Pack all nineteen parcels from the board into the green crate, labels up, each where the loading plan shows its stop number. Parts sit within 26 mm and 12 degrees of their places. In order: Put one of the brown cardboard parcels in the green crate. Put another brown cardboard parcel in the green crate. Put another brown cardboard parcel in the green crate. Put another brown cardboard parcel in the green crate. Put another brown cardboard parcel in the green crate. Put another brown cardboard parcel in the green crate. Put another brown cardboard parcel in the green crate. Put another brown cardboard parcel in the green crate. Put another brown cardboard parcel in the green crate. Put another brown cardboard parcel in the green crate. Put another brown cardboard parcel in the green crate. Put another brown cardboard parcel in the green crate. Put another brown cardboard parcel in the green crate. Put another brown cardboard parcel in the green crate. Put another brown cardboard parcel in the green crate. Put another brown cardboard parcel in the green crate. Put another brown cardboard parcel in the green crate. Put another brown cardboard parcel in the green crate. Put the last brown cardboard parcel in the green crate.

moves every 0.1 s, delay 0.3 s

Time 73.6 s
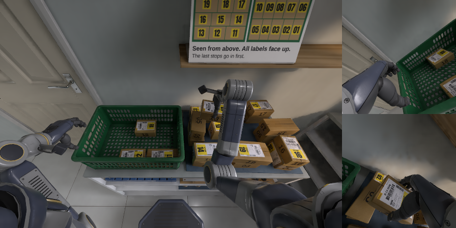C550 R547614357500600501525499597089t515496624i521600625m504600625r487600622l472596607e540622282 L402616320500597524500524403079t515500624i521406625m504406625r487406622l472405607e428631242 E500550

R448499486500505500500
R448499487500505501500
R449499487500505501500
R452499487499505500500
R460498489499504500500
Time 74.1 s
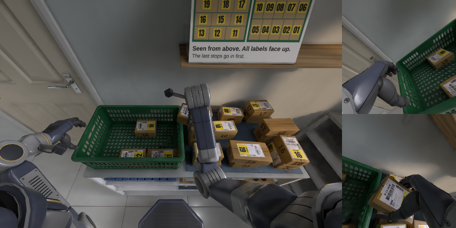C550 R518614350500600501535499594089t515496624i521600625m504600625r487600622l472596607e531622279 L402616320500597524500524403079t515500624i521406625m504406625r487406622l472405607e428631242 E500550

R470498492500503500500
R485499495
R497499497500501501500
hold
R501499499t500526502i500484503m500491501r500496501
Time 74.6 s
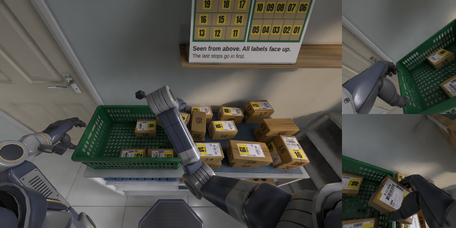C550 R499614345501600500541499591089t515496624i521600625m504600625r487600622l472596607e523618279 L402616320500597524500524403079t515500624i521406625m504406625r487406622l472405607e429631242 E500550

B500501501
B501505508
B502513522
B502522538
B502531552
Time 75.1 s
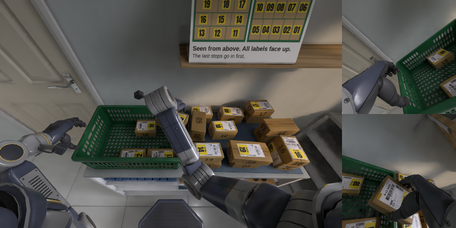C550 R499614345500600500542500591090t515495624i521599626m504599626r487599622l472596607e522618279 L402616320500597524500524403079t515500624i521406625m504406625r487406622l472405607e427631242 E500550

B503537562
B503541568
B503541570
B503540568
B503537563
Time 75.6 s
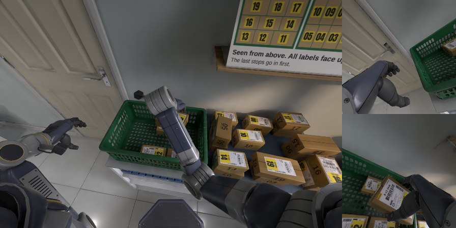C550 R499614345500600500542500591090t515495624i521599626m504599626r487599622l472596607e523618278 L402616320500597524500524403079t515500624i521406625m504406625r487406622l472405607e428631242 E500550

B502531553
B502523540
B502515525
B501506511
hold
